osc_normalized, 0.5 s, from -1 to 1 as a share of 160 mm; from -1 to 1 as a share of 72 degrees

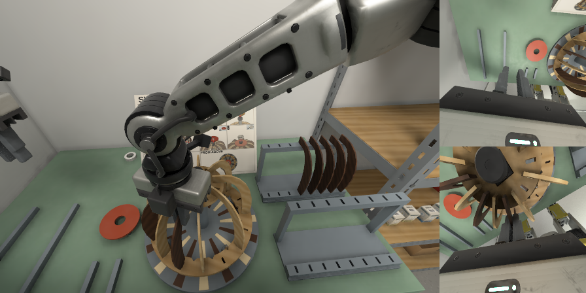R 311 85 184, 0 0 -100, -25 -97 0, 4. L 379 420 272, 0 0 -100, -2 -100 0, 18. Base. Head 2 38. Camera 126 4 506, 78 3 -62, 4 -100 0

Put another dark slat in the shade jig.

[0.002, 0.000, -0.014, 0.000, 0.000, 0.000, 0.64, 0.000, 0.000, 0.000, 0.000, 0.000, 0.000, 0.66, 0.000, 0.000, 0.000, 0.000, 0.000]
